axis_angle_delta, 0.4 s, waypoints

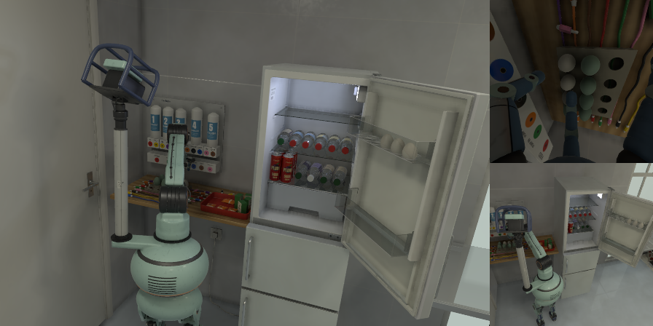R 697 97 137, 29 0 -96, -62 76 -19, 100, tips 0 -54 147, 97 56 127, -7 4 147. Base. Camera -1449 -290 925, 95 0 -31, 2 -100 7

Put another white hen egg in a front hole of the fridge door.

position: 0.7 0.3 -1.3; rotation: -0.02 0.42 0.91 0.5; gripper: 10.0; thumb: 0.0 0.0 0.0; index: 0.1 0.0 -0.1; middle: 0.0 0.0 0.0
base: 0.0 0.0 0.0
